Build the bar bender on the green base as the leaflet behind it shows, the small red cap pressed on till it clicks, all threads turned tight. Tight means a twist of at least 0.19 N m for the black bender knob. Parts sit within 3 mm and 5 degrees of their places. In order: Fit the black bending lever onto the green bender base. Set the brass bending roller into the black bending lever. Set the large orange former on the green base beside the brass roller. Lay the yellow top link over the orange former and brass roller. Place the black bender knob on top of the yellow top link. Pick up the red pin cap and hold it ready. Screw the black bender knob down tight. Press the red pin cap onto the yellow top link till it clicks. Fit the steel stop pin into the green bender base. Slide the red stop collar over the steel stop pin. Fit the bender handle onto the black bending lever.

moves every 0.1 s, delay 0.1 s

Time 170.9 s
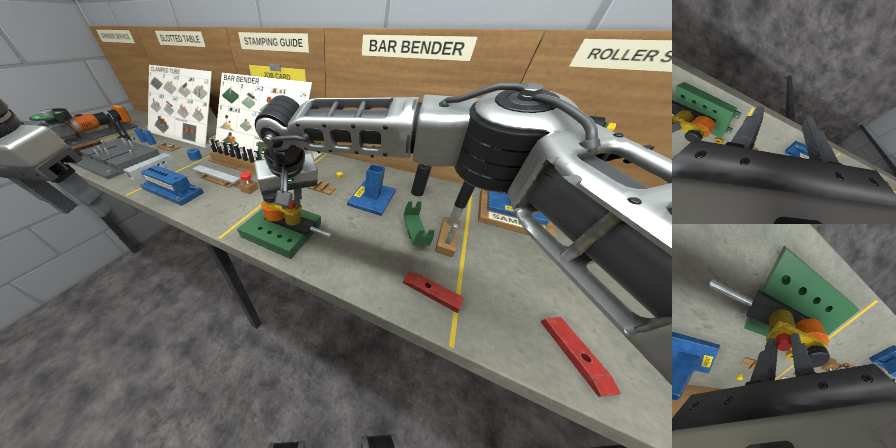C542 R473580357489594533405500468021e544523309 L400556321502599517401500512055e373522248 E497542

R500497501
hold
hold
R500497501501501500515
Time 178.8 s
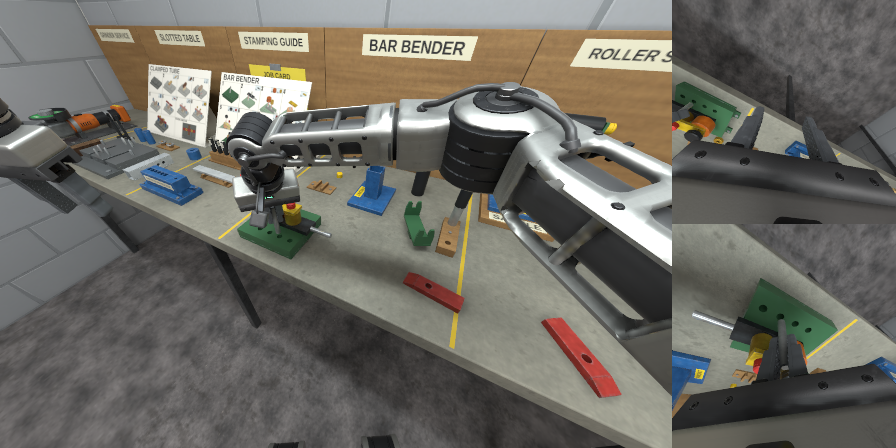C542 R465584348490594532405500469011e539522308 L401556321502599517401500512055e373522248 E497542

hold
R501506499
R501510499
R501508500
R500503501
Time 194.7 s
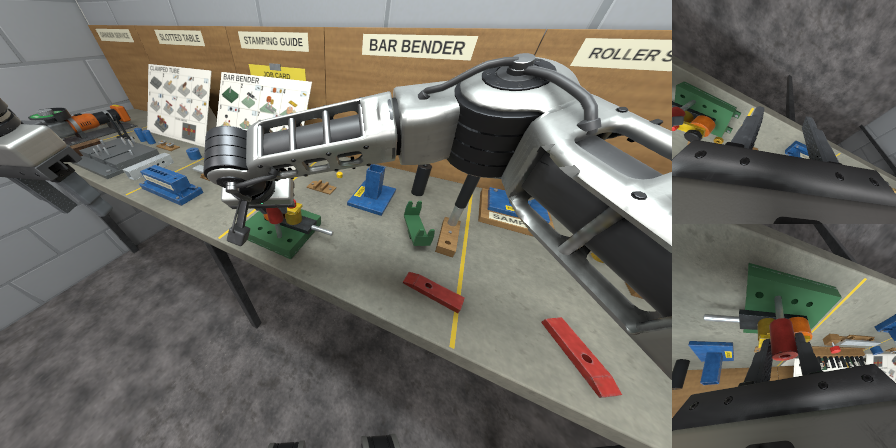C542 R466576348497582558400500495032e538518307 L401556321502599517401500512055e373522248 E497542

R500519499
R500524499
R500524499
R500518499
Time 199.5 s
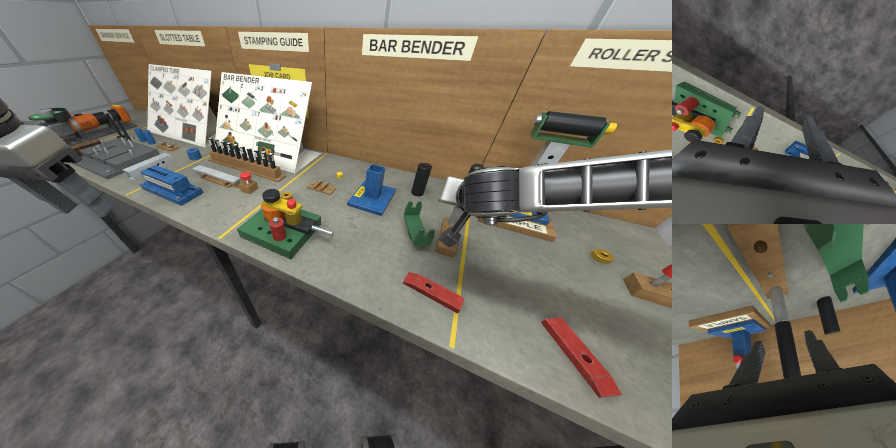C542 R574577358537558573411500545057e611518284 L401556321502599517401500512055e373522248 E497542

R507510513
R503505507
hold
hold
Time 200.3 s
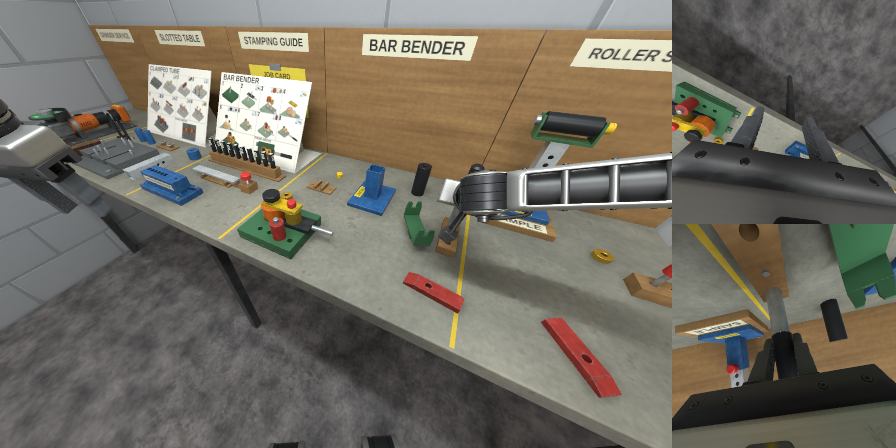C542 R577580363537558573411500545025e610519285 L400556321502599517401500512055e373522248 E497542

hold
hold
R500500500
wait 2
R500488500e501492497
R500476500e502488494
R500468500e503487492
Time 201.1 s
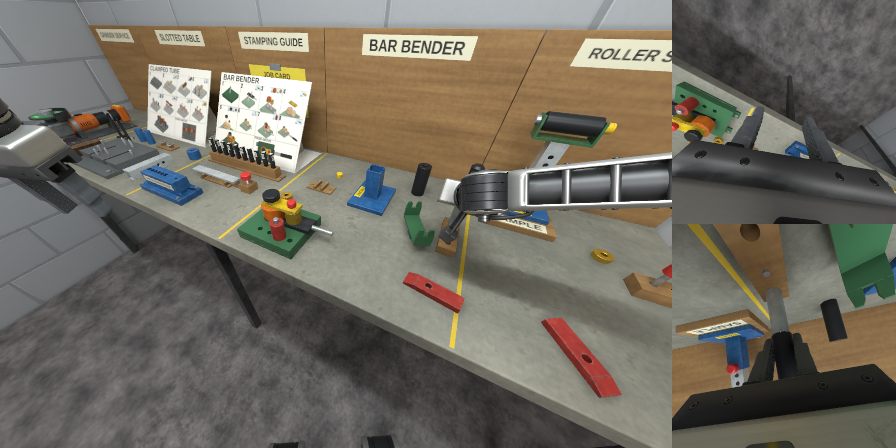C542 R576577363537558573411500545025e610516283 L400556321502599516401500512055e373522248 E497542

R500467500e502488493
R499469499499502501500e500487495
R498475498496505502500
R494481496493508504500
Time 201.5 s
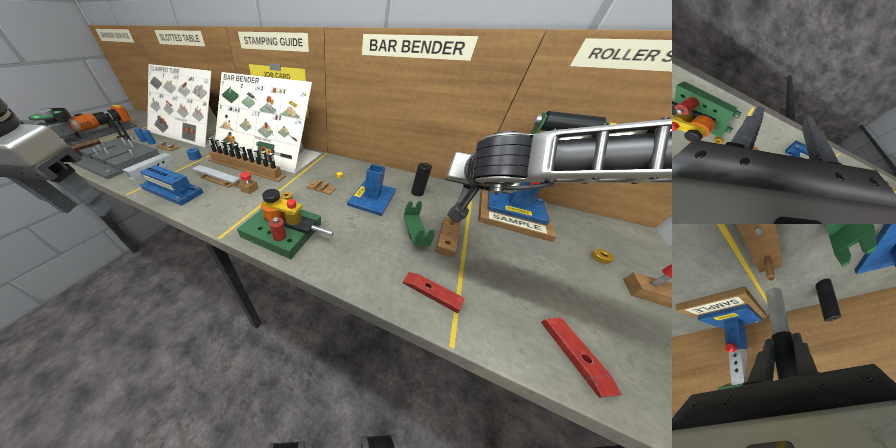C542 R576564362538560571412500547025e610511282 L401556321502599517401500512055e373522248 E497542

R489486493490511506500
R485493490489513507500
R481499489489513508500
R480504488490513509500
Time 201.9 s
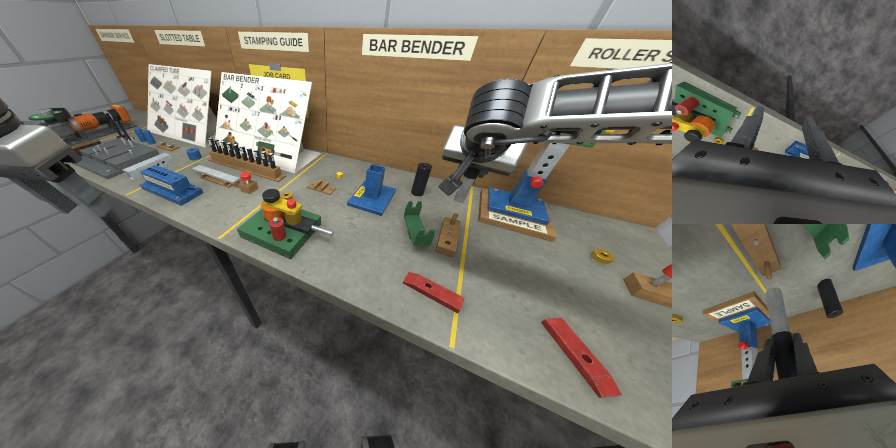C542 R571560359542573554421500561025e604507287 L401556321502599517401500512055e373522248 E497542

R480505488491513509500
R481507489491513509500
R480508489491513510500
R480509489491513511500
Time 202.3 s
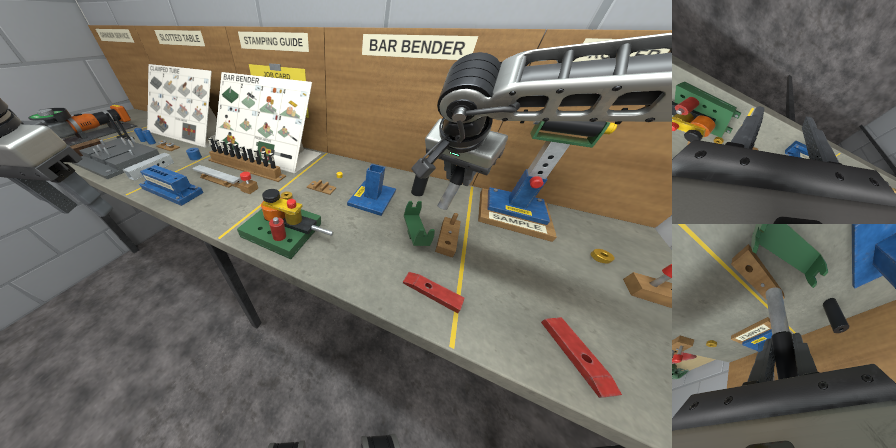C542 R563562354540585535434500576025e597506292 L401556321502599517401500512055e373522248 E497542

R480509490492513511500
R480509490493513511500
R480510490493513512500
R480510490494513512500
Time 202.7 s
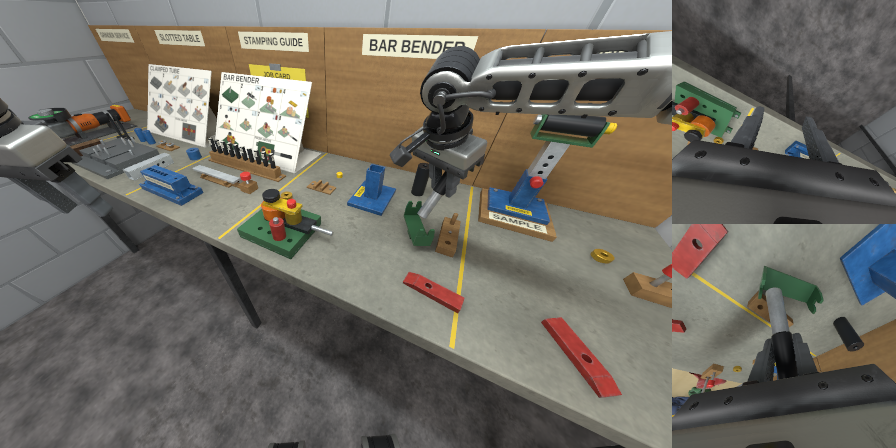C542 R554566349530594517451500587025e594509296 L401556321502599517401500512055e373522248 E497542

R480511491495513512500
R480511491495513513500
R480512491495513513500e501505501
R480512492496513513500e502506501
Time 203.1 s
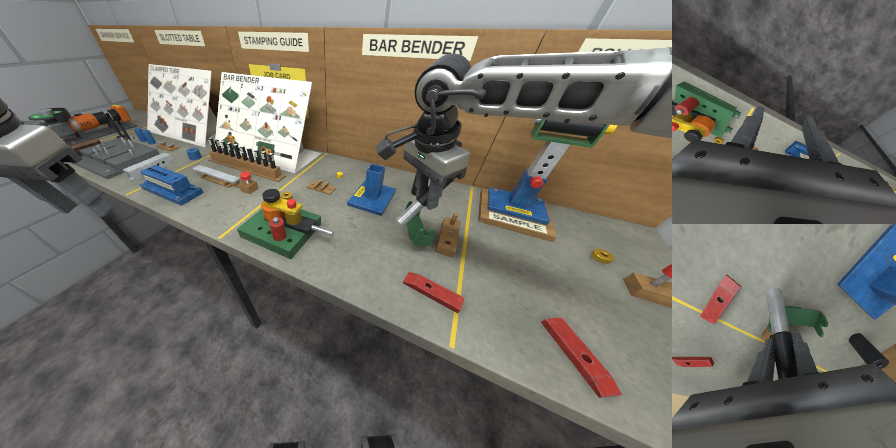C542 R545571345513599504469500595025e593512297 L401556321502599516401500512055e373522248 E497542

R480511492497513513500
R481511493498513513500
R481512493498513513500
R481512493499513514500
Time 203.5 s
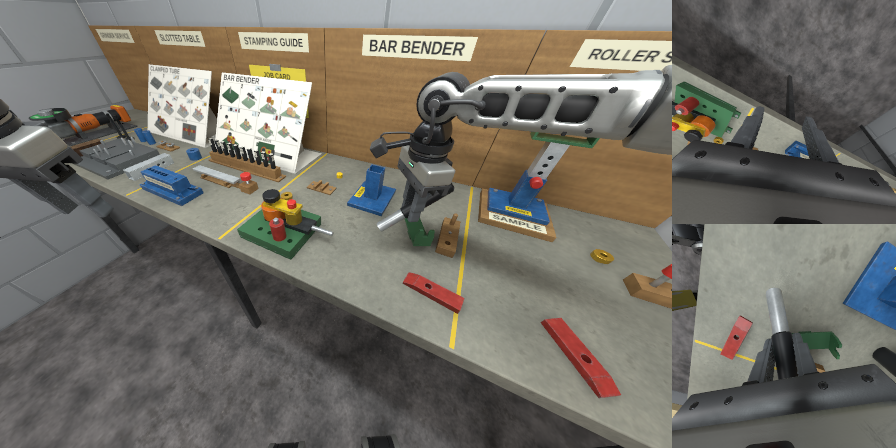C542 R537576342497600499486500599025e595516297 L401556321502599516401500512055e373522248 E497542

R481513494500513514500
R482513494500513513500
R482513495501512513500
R483513496502513514500
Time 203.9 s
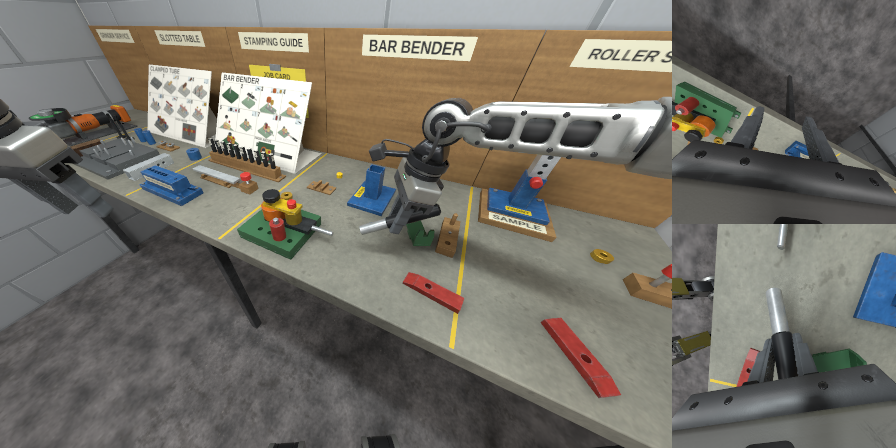C542 R528583339474597502508500600025e600523295 L400556321502599516401500512055e373522248 E497542

R484514496502513514500
R485515497503513513500
R486515497504513512500
R489514498504512512500
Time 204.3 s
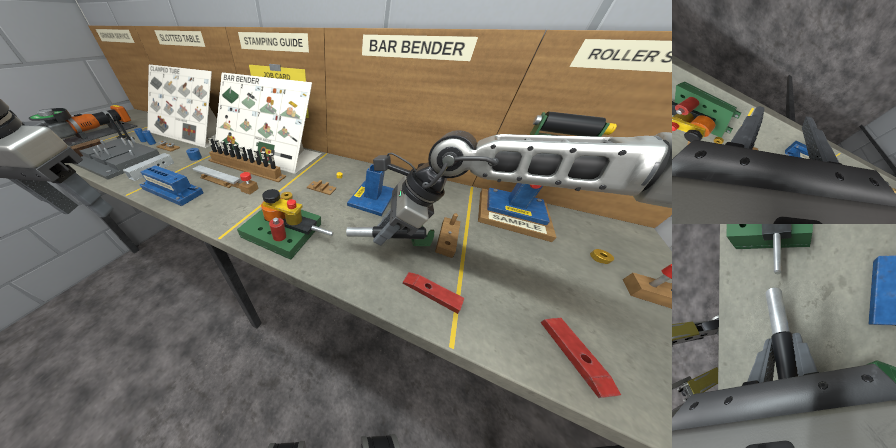C542 R521590338457589512528500596025e605529291 L400556321502599516401500512055e373522248 E497542

R491513499503510510500
R494514499503507507500
R496513499502504504500
R498508499501502502500e500502500
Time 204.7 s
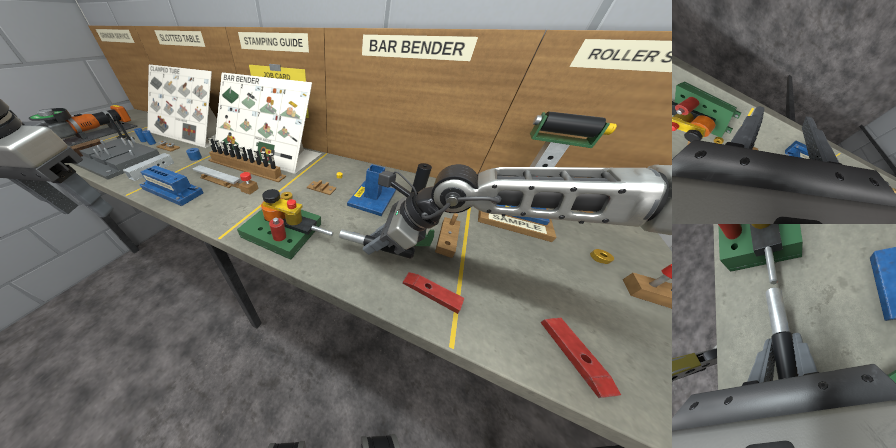C542 R518596337447582523540500592025e607533289 L400556321502599516401500512055e373522248 E497542

Re499498501
hold
hold
hold
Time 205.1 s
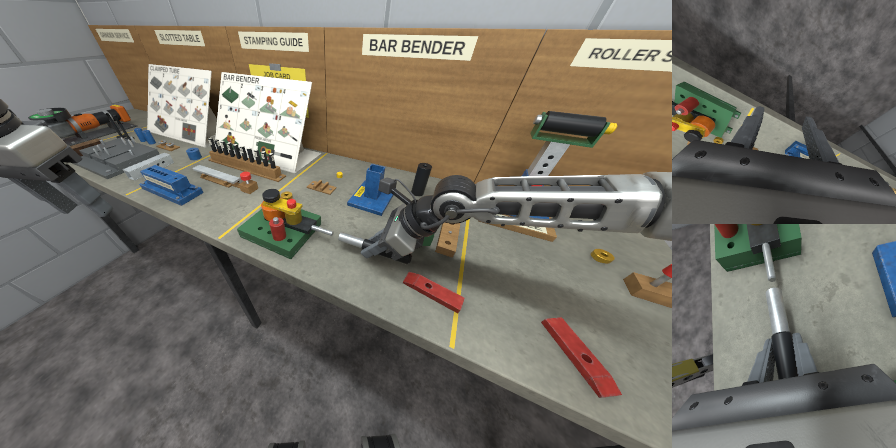C542 R517597337447581524541500591025e607532290 L400556321502599517401500512055e373522248 E497542

R494500503
R489500506
R488500506
R489500505
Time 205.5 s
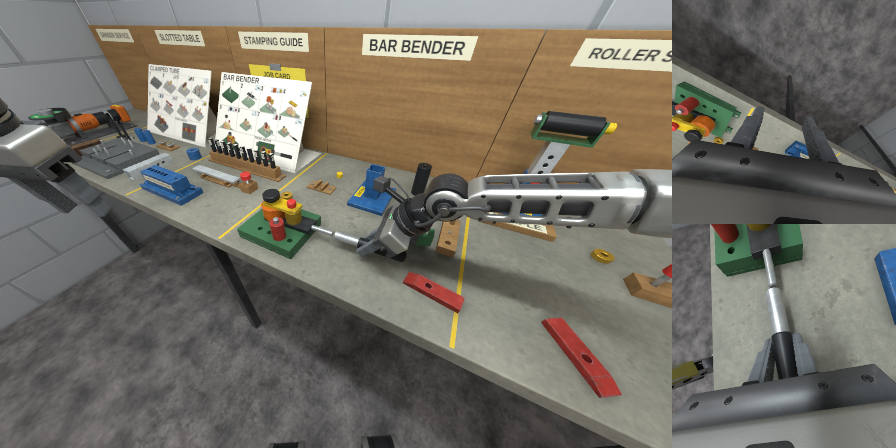C542 R514597339447581524541500591025e604533292 L401556321502599517401500512055e373522248 E497542

R490500504
R490499504
R486499504500501500500
R481499503500503500500
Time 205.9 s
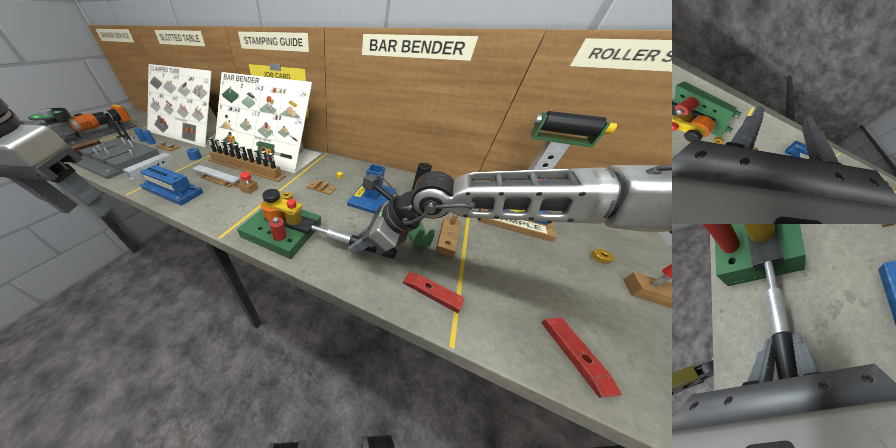C542 R510597341447581524541500591025e601533295 L401556321502599517401500512055e373522248 E497542

R478499503500503500500
R479499503500503500500
R484499503
R490499503
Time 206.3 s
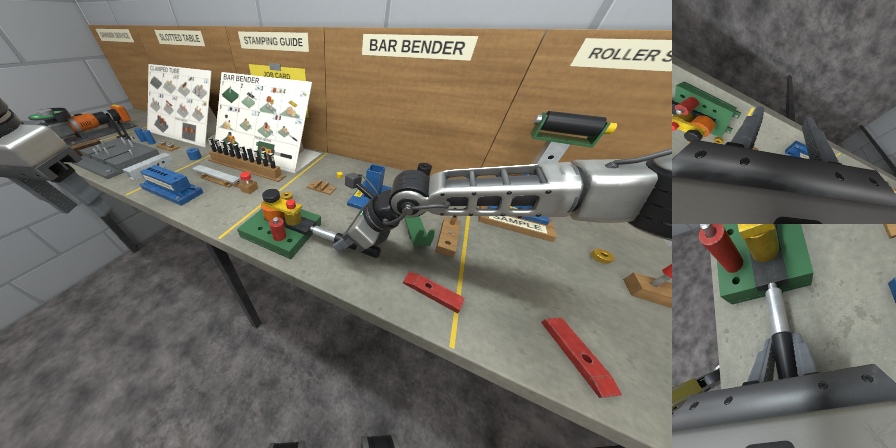C542 R500597342449582526546500589025e593533300 L401556321502599516401500512055e373522248 E497542

R495499502
hold
hold
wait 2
R499500500500500500517
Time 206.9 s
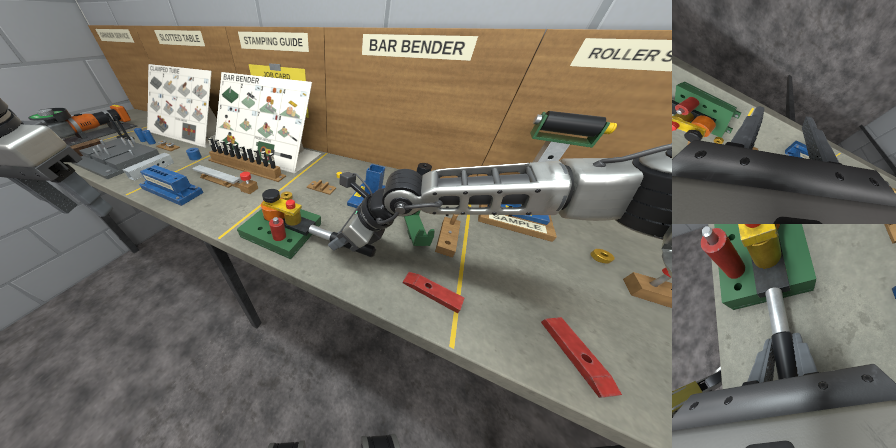C542 R499597343448582526546500589025e591533301 L400556321502599517401500512055e373522248 E497542

hold
R500501500500500500500
hold
R503495499
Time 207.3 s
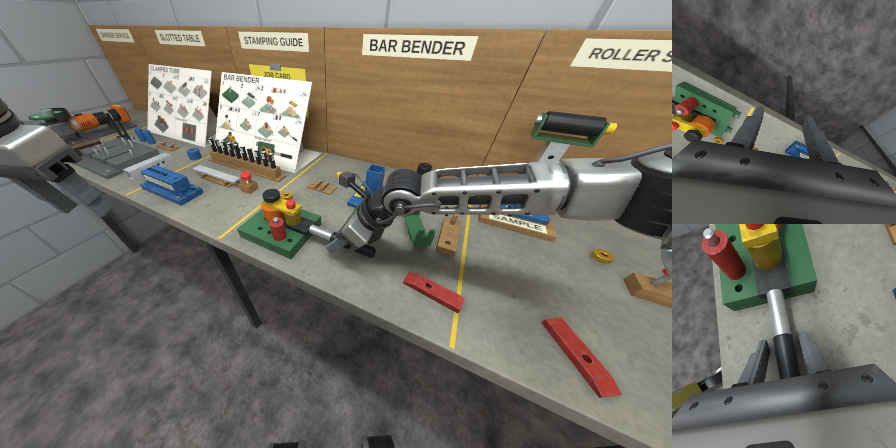C542 R499597343448581527546500589042e591534301 L400556321502599517401500512055e373522248 E497542

R507486497e508490496
R510478495e511486493
R512474494e514484491
R511470494500500500538
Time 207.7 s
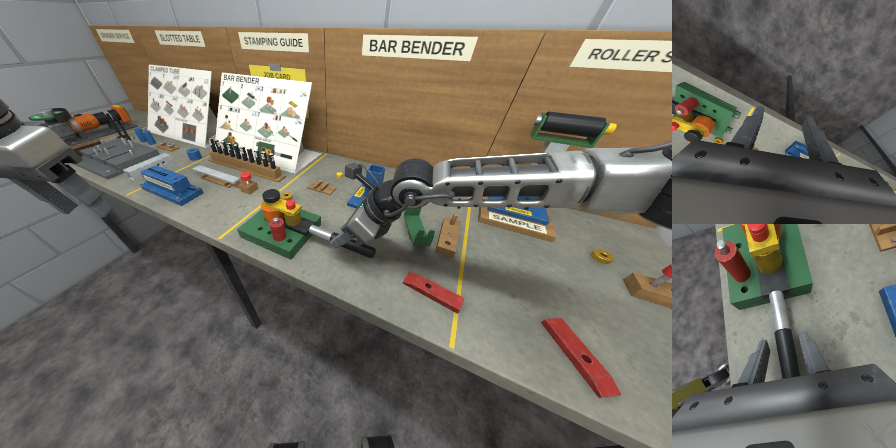C542 R503589341448581527546500589042e596528298 L400556321502599516401500512055e373522248 E497542

R509466495
R507462496
R505456498
R504459498
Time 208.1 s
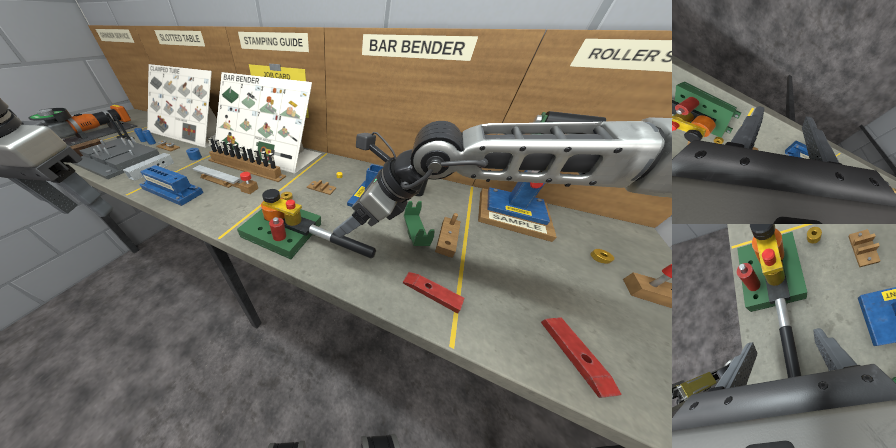C542 R506572339448581527546500589080e600522295 L401556321502599517401500512055e373522248 E497542

R503468499
R502480499
R500491500
hold
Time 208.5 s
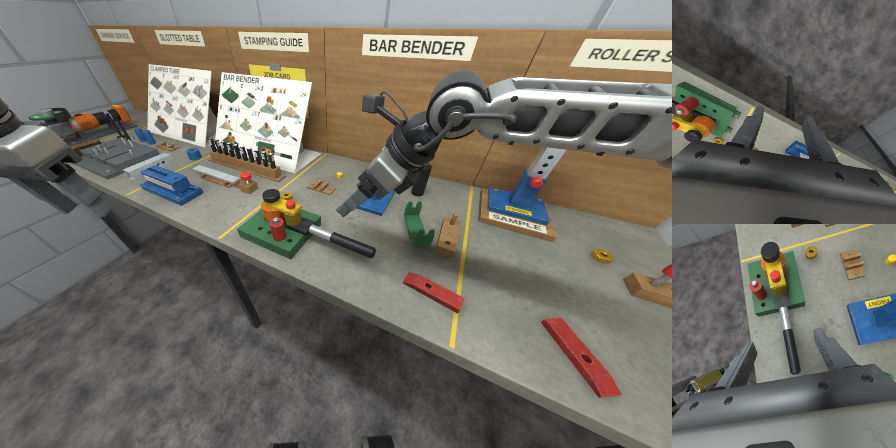C542 R507562339448581527546500589080e601518293 L401556321502599517401500512055e373522248 E497542

hold
hold
hold
hold
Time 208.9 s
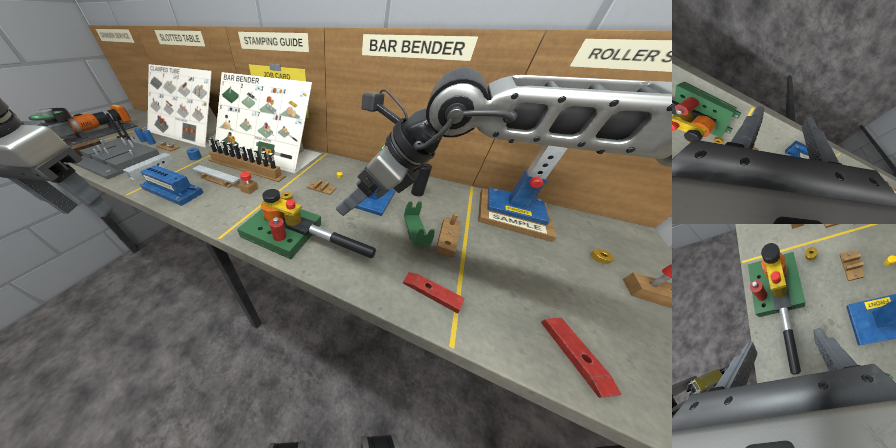C542 R507562339448581527546500589080e601518294 L400556321502599517401500512055e373522248 E497542

hold
hold
hold
hold
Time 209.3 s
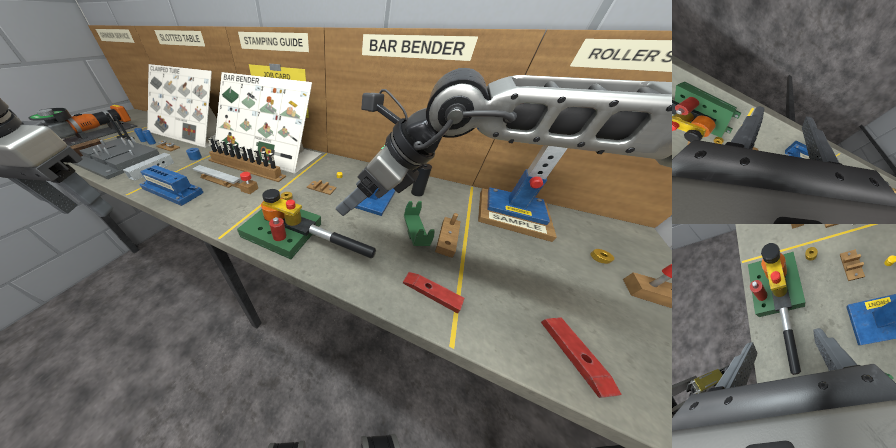C542 R507562339448581527546500589080e601518294 L400556321502599517401500512055e373522248 E497542

done
